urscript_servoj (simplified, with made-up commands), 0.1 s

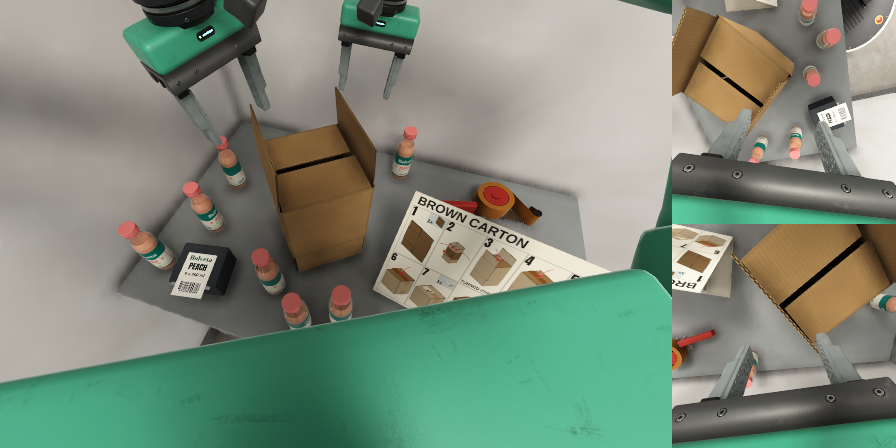R joints 110 38 -99 100 110 -85 -101, 577 -144 448, -2 12 -99, 33 94 11, 70. L joints 121 32 -94 116 117 -84 -60, 447 59 511, 3 -11 -99, -60 79 -10, 70. Torso joints 733. Base. Head -10 58. Camera 122 -12 749, 51 -9 -85, -17 -99 0
right: servoj([1.9229, 0.6685, -1.7230, 1.7426, 1.9251, -1.4901, -1.7546])
right: rq_move(94)
left: servoj([2.1054, 0.5634, -1.6438, 2.0221, 2.0496, -1.4596, -1.0552])
left: rq_move(93)
set_torso([0.733])
set_base([0.000, 0.000, 0.0000])
set_head([-0.1731, 1.0178])

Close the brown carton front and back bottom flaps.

right: servoj([1.9184, 0.7059, -1.7372, 1.7335, 1.9630, -1.4483, -1.5195])
left: servoj([2.1811, 0.6335, -1.6326, 2.1039, 2.1271, -1.4168, -0.7776])
set_base([0.000, 0.000, 0.0002])
set_head([-0.1720, 1.0172])
